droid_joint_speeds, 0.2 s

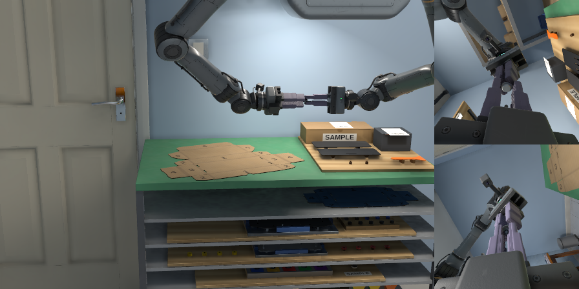R joints 9 27 -33 81 -61 32 95, 360 -11 1110, 0 100 0, -9 0 -100, 9. L joints 31 43 -82 88 -9 45 -95, 358 18 1109, 0 -100 0, 57 0 -82, 20. Torso joints 711. Base. Camera -1481 428 1442, 96 -6 -25, -7 -100 0

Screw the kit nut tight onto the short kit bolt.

[0.11, 0.17, -0.33, 0.07, 0.34, 0.17, -1.57, 0.93, -0.26, -0.06, 0.45, -0.03, -0.47, -0.02, 1.74, 0.79, 0.000, 0.000, 0.000, 0.00]
